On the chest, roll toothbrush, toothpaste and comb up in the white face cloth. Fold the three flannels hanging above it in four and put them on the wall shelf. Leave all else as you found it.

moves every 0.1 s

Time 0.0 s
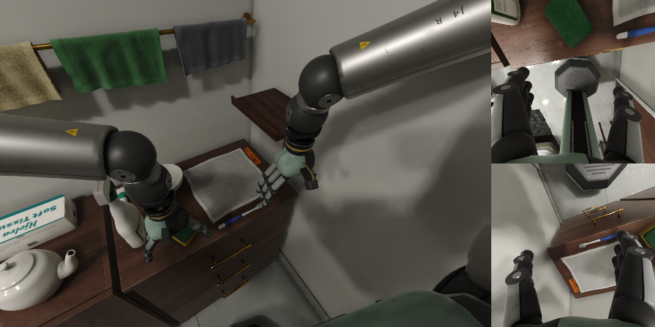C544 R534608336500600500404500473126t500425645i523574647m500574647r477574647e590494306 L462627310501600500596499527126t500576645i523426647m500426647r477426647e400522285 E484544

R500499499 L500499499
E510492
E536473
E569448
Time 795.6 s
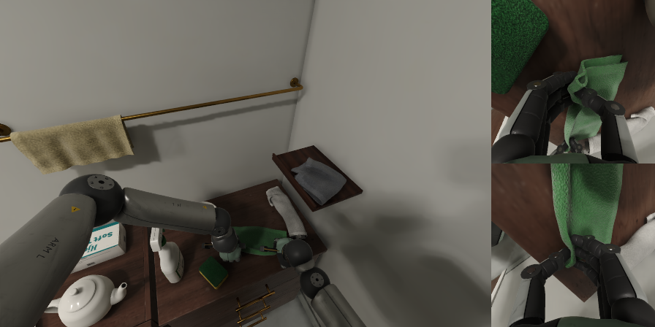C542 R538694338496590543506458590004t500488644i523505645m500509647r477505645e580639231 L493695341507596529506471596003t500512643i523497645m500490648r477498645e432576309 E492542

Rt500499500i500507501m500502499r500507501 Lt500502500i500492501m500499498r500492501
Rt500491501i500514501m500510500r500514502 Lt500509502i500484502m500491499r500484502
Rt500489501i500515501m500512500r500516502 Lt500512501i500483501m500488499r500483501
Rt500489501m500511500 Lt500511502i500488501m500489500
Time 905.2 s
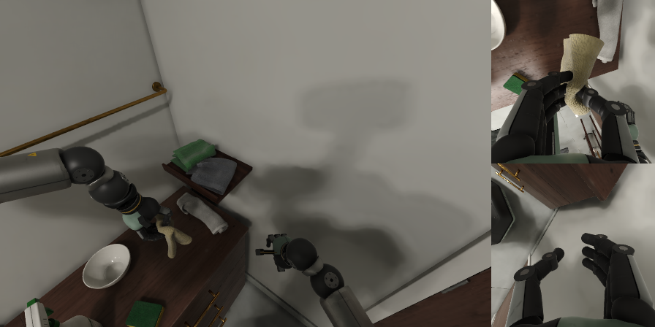C542 R531679331486589543494456590028t500476645i523522647m500522647r477522647e579638227 L438641335520597514577475558008t500514644i523491645m500487647r477491645e374547277 E492542

L497470502503492495500
L497470503503492495500e490490483
L496470503503492496500
L496470503503491496500
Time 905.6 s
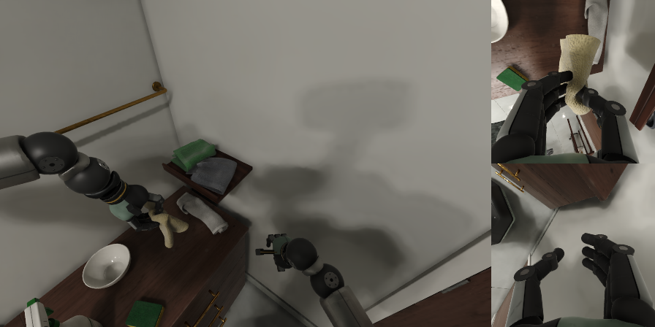C542 R531679332486589543494456590028t500476645i523522647m500522647r477522647e579638227 L436627337525594522568467566008t500514644i523491645m500488647r477491645e370543269 E492542

L497470503503491495500
L496470504503491496500
L496470504503491497500
L497470506503491496500
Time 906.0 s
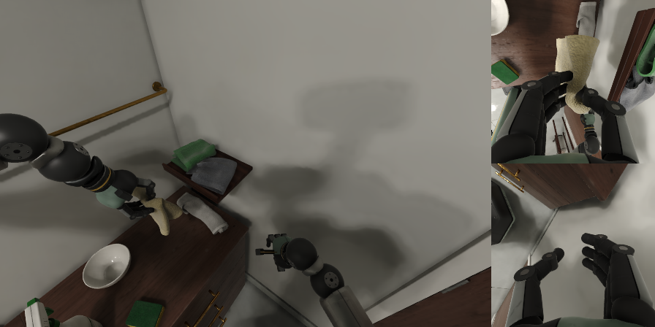C542 R531679332486589543494456590028t500476645i523522647m500522647r477522647e579638227 L434614340527592530555460573008t500514644i523491645m500488647r477491645e367540263 E492542

L497472506502491496500
L497471507502491497500
L498471508502491497500e502489498
L498470509502491497500
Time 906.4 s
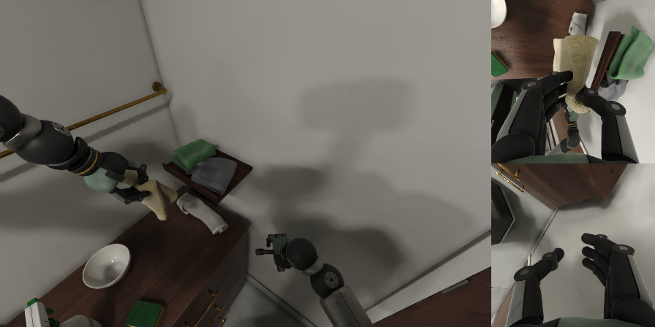C542 R531679332486589543494456590028t500476645i523522647m500522647r477522647e579638227 L432602344527589536543455579008t500514644i523491645m500488647r477491645e367537260 E492542

L498472509501490497500
L499472511502490497500
L499473512502489498500
L499474513502488498500
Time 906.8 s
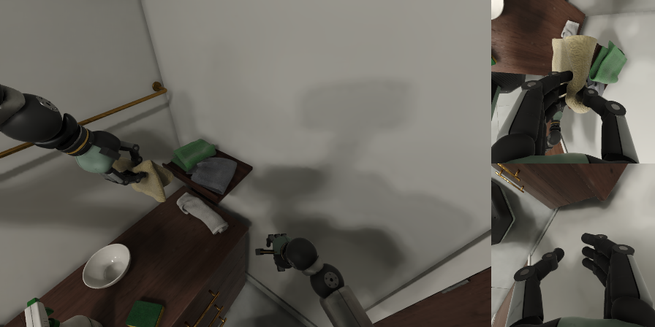C542 R531679332486589543494456590028t500476645i523522647m500522647r477522647e579638227 L431590349525587542527452583008t500514644i523491645m500488647r477491645e368533261 E492542

L499475516503487498500
L499479518503486498500
L500483520503485498500
L502486522502485498500e513488516
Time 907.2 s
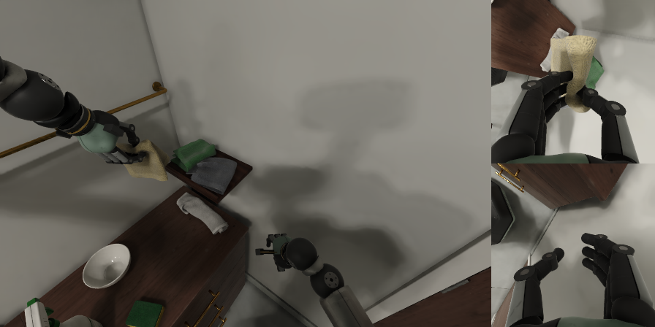C542 R531679332486589543494456590028t500476645i523522647m500522647r477522647e579638227 L430582358518585550507448585008t500514644i523491645m500488647r477491645e371529265 E492542

L503488524502485499500e515487518
L504489526503486499500e517490521
L505490527503485499500e519491523
L506492527502485499500e522490524
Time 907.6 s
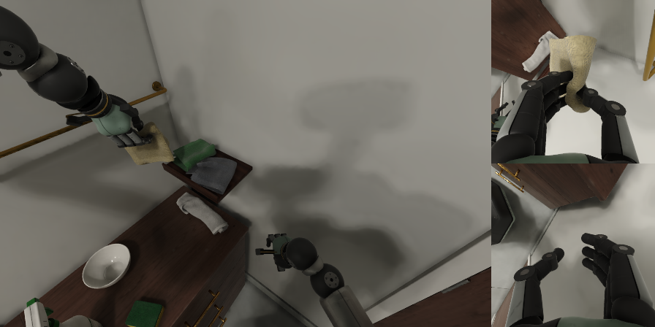C542 R531679332486589543494456590028t500476645i523522647m500522647r477522647e579638227 L431578369509583555489446584008t500514644i523491645m500488647r477491645e378524274 E492542

L506494527502486499500
L507495528502486499500
L507497528502486499500
L507499528503486500500
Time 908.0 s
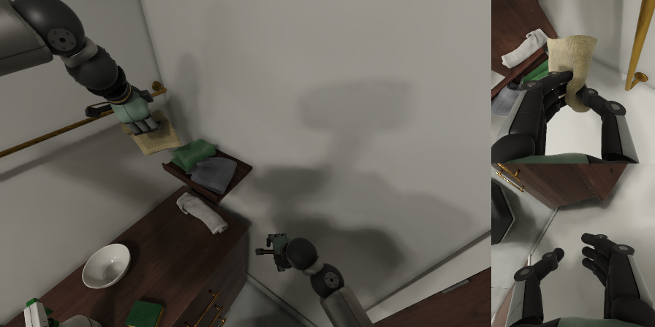C542 R531679331486589543494456590028t500476645i523522647m500522647r477522647e579638227 L434576383497582557469445577008t500513644i523491645m500488647r477491645e389521284 E492542

L507501528503486500500
L508503528503487500500
L508505528503488500500
L508505527503488500500
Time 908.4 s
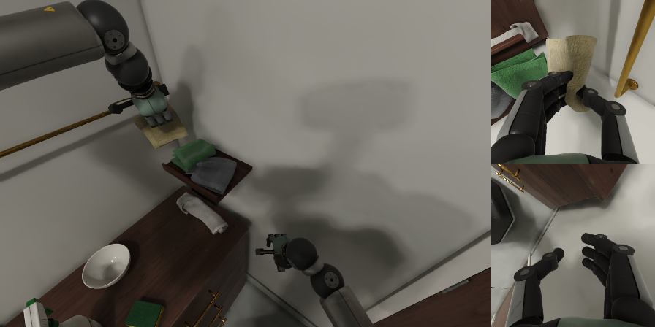C542 R531679331486589543494456590028t500476645i523522647m500522647r477522647e579638227 L437578396486580558454443568008t500513644i523491645m500488647r477491645e402521294 E492542

L508506524502489500500
L507505519502491500500
L505504514502494500500
L502501506502497500500
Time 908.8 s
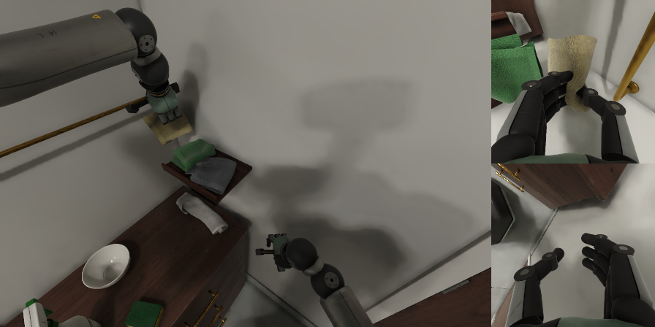C542 R531679331486589543494456590028t500476645i523522647m500522647r477522647e578638226 L439581404479579557447441561008t500513644i523491645m500488647r477491645e414523301 E492542

hold
hold
L500499498
hold
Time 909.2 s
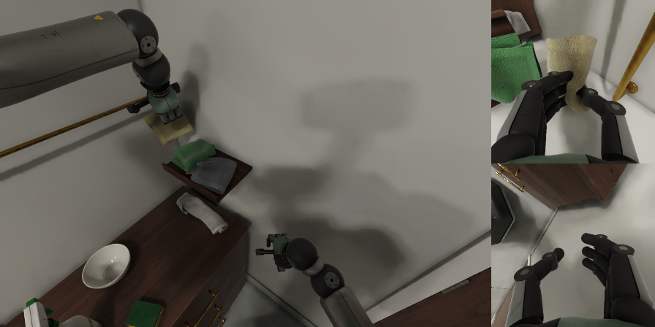C542 R531679331486589543494456590028t500476645i523522647m500522647r477522647e579638227 L439581404479579558446441560008t500513644i523491645m500488647r477491645e414523302 E492542

hold
hold
hold
hold
L498502499
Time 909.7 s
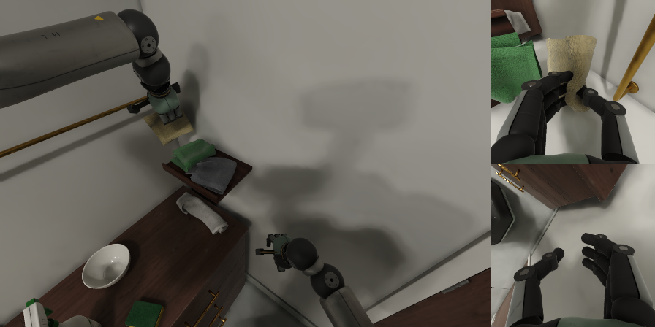C542 R531679331486589543494456590028t500476645i523522647m500522647r477522647e578638226 L439581404479579558447441560008t500513644i523491645m500488647r477491645e414523301 E492542

L496506500
L495510501499499500500
L495513501
L499513498500499501500
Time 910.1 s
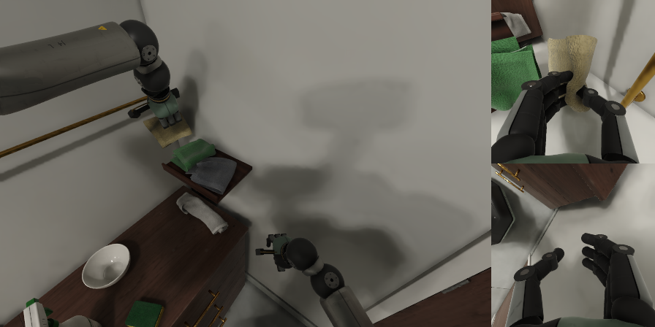C542 R531679331486589543494456590028t500476645i523522647m500522647r477522647e578638226 L437586405478579557446441561008t500513644i523491645m500488647r477491645e414525302 E492542

L503511495500498502500
L508506492e508498503
L512502490500498501500e507497501
L514499488e507498502
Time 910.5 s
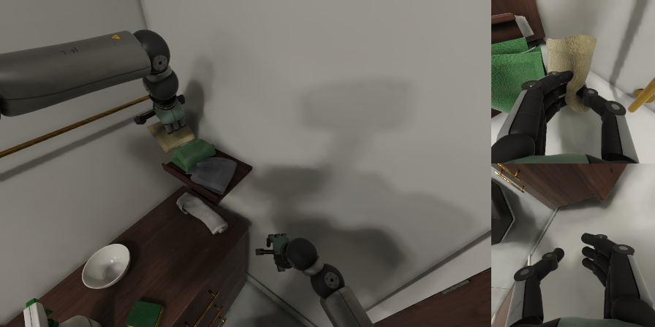C542 R531679331486589543494456590028t500476645i523522647m500522647r477522647e579638226 L441589402475579556446440559008t500513644i523491645m500488647r477491645e416525303 E492542

L514500488500498500500e509494501
L513500489500498501500e511491500
L514500489e512490500
L513501489500498501500e512489499
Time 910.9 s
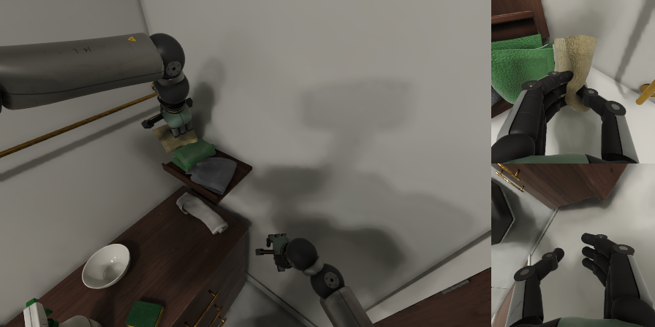C542 R531679331486589543494456590028t500476645i523522647m500522647r477522647e579638226 L447589398473578556445440558008t500513644i523491645m500488647r477491645e419522303 E492542

L514501488501498501500e512492500
L514501489501499501500e512493500
L513502489501499502500e514492500
L513502488501499502500e513494501
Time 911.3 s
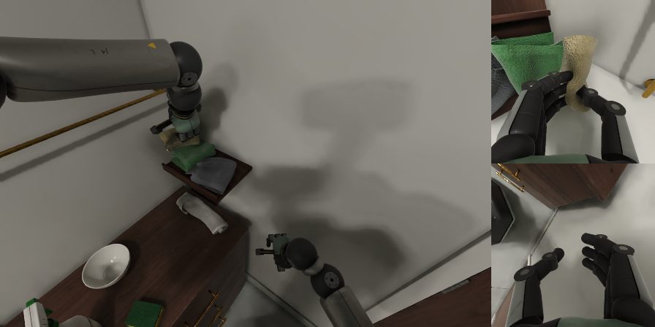C542 R531679331486589543494456590028t500476645i523522647m500522647r477522647e578638226 L453590393470577557446437556008t500513644i523491645m500488647r477491645e424517302 E492542

L513502488501499502500e512496501
L513502489501499502500e514495501
L513502489502499502500e517492500
L513503489502498502500e517495500
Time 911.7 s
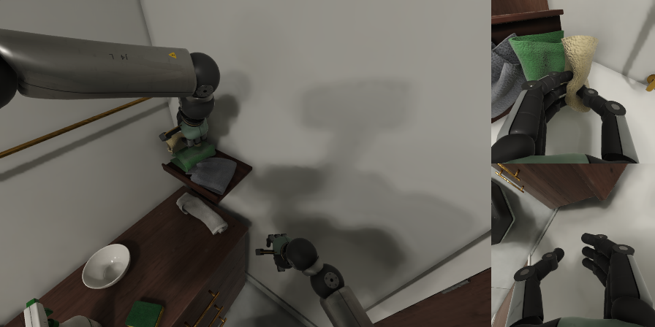C542 R531679331486589543494456590028t500476645i523522647m500522647r477522647e579638227 L459592389467575558447435554008t500513644i523491645m500488647r477491645e430514302 E492542

L513504488501499502500e515499501
L512504489501499502500e516497500
L512504489502499502500e520493499
L513504489502499502500
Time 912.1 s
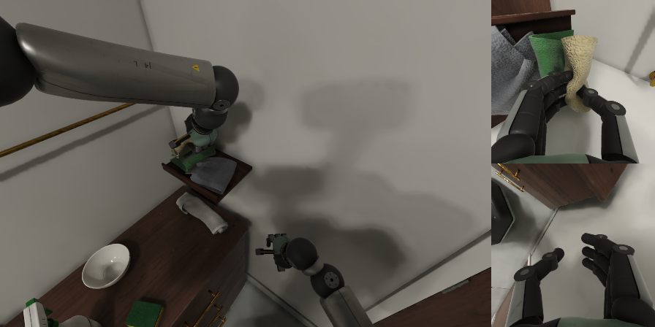C542 R531679331486589543494456590028t500476645i523522647m500522647r477522647e578638226 L465594385464572559448432552008t500513644i523491645m500488647r477491645e438512302 E492542

L513505489502498502500
L513506490501498502500e522500501
L512506491501498502500e525496498
L511506491501498502500e522500500
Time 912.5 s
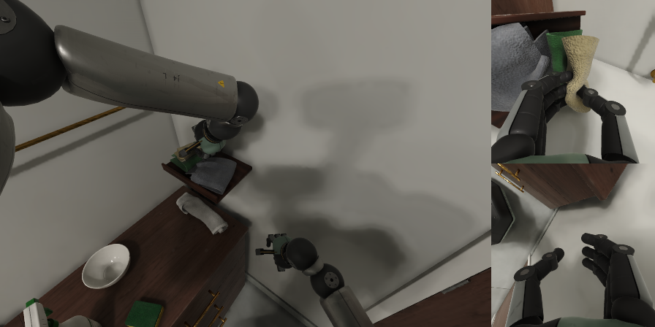C542 R530679331486589543494456590028t500476645i523522647m500522647r477522647e578638227 L471597381460570559449429549008t500513644i523491645m500488647r477491645e446511302 E492542

L511507491501497502500e518506502
L508506493e515507503
L505505495500498501500
L502502497
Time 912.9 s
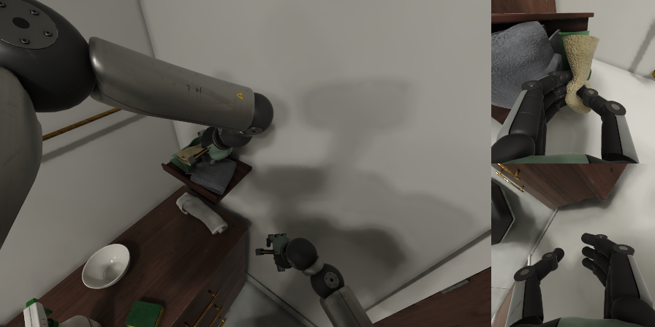C542 R530679331486589543494456590028t500476645i523522647m500522647r477522647e578638227 L474600379456569558449428547008t500513644i523491645m500488647r477491645e453513302 E492542

hold
hold
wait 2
L498498498
hold
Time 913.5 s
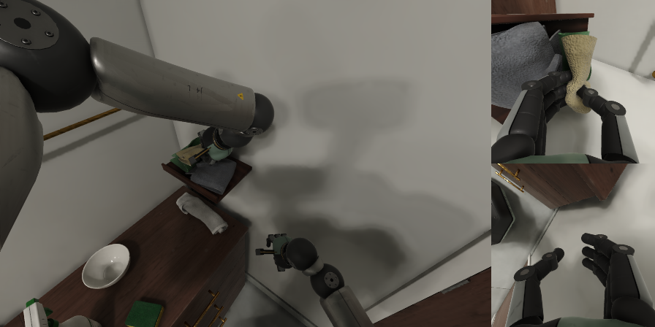C542 R530679331486589543494456590028t500476645i523522647m500522647r477522647e578638227 L474600378456569558449428547008t500513644i523491645m500488647r477491645e453513302 E492542

L498499498
hold
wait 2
L501500498501500500500
L502501496
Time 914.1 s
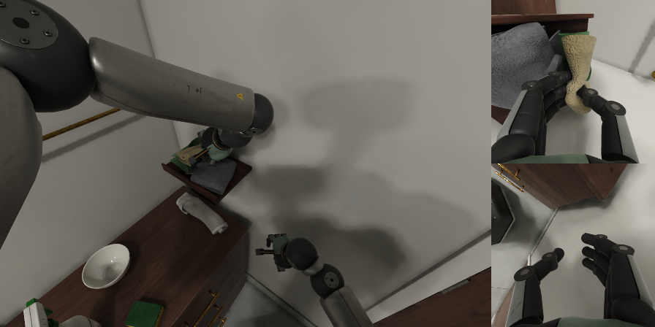C542 R530679331486589543494456590028t500476645i523522647m500522647r477522647e578638227 L474600378456569558449428547008t500513644i523491645m500488647r477491645e453513302 E492542

L504502495
L506503494
L507503494501499500500e511502499
L507503494501499501500e514500498
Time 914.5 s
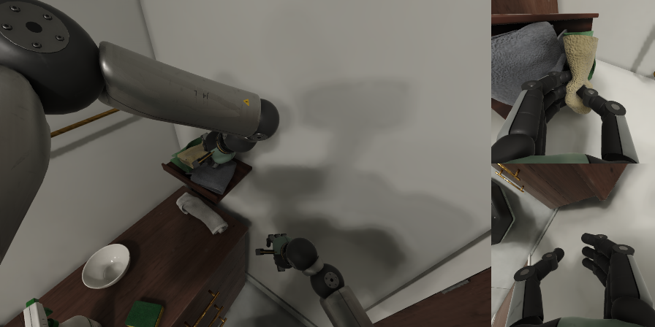C542 R531679331486589543494456590028t500476645i523522647m500522647r477522647e578638227 L477601376456568558449428546008t500513644i523491645m500488647r477491645e456513302 E492542

L506503494e513499497
L506503494e512499497
L504503494500499500500
L503501496
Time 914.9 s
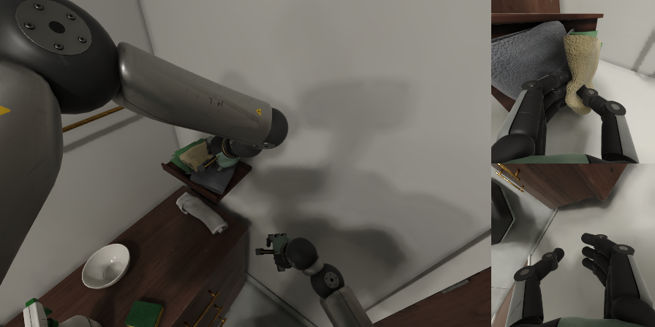C542 R530679331486589543494456590028t500476645i523522647m500522647r477522647e578638227 L479603374455568558449427545008t500513644i523491645m500488647r477491645e461513301 E492542

hold
hold
L499500498
hold
